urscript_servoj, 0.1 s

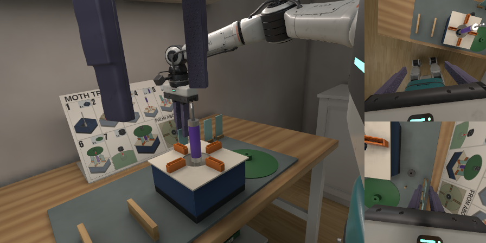R joints 105 50 -121 62 -73 76 -62, 565 -450 96, 4 -1 -100, 94 -34 4, 24. L joints 124 8 -82 96 -55 97 -86, 304 -35 328, 0 0 -100, 0 -100 0, 128. Torso joints 338. Camera 169 149 364, 52 -80 -30, -85 -52 -10
servoj([1.8412, 0.8655, -2.1170, 1.0752, -1.2659, 1.3242, -1.0881]) # right
rq_move(207) # right
servoj([2.1593, 0.1315, -1.4274, 1.6834, -0.9608, 1.6972, -1.5037]) # left
rq_move(0) # left
set_torso([0.338])

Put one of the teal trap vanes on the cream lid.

servoj([1.8271, 0.8654, -2.1178, 1.0752, -1.2678, 1.3086, -1.0883]) # right
